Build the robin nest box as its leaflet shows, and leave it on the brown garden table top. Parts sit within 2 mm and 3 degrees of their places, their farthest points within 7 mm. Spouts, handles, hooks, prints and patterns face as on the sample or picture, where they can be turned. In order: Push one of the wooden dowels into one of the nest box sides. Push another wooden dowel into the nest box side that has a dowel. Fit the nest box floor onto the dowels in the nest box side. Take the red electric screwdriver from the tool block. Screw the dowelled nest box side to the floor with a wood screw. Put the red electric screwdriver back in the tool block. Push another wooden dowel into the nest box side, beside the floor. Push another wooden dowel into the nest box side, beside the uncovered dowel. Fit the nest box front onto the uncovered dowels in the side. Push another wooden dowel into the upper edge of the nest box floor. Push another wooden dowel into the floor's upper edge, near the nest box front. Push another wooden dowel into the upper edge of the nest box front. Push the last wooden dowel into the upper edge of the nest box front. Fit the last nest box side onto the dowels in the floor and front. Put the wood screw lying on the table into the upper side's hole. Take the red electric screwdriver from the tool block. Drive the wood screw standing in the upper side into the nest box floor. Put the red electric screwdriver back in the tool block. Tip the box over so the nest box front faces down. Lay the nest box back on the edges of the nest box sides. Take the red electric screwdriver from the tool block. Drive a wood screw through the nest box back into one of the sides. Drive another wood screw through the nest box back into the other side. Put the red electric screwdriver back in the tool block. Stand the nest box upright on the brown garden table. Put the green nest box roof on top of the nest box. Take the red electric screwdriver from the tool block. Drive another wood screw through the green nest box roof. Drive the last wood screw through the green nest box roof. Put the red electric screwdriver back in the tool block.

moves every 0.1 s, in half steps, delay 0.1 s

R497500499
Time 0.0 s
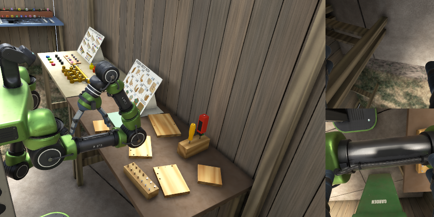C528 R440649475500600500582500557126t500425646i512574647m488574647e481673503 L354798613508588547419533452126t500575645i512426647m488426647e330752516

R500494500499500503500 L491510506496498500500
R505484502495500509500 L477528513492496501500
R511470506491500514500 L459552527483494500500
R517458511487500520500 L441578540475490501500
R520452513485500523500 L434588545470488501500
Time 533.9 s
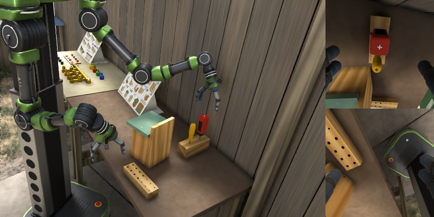C528 R458684478507599512404510473109t500436645i512563647m488563647e367662504 L576655565500600500562500421109t500564646i512437646m488438647e485632591

hold
hold
R497500499
hold
R497500497
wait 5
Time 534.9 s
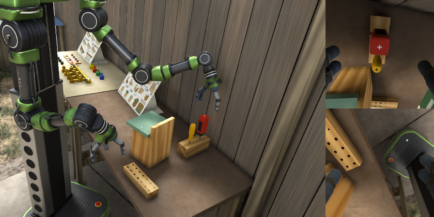C528 R458684478507599512404510473109t500436645i512563647m488563647e367662504 L576655564500600500562500421109t500564646i512437646m488438647e485632591

hold
hold
hold
hold
hold
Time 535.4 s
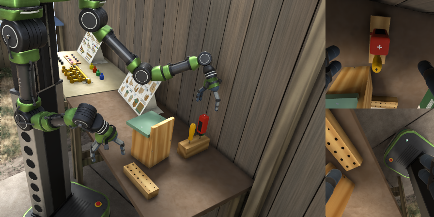C528 R458684478507599512404510473109t500436645i512563647m488563647e367662504 L576655565500600500562500421109t500564646i512437646m488438647e485632591

done
